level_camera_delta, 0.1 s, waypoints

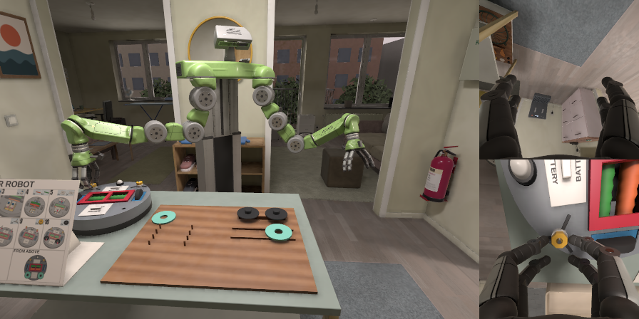R -667 411 941, 1 100 -1, 1 -1 -100, 30, tips 18 -23 147, 18 23 146, -18 22 146, -18 -22 146. L 621 432 1155, 13 90 -42, 96 0 29, 126, tips 18 74 147, 18 -74 147, -18 -74 147, -18 74 147. Base. Camera 506, 0 31 95, 100 1 0

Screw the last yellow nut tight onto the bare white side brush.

R504500489500426501500i500500500m500500500r500500500 L500500500500500500500 B500501500
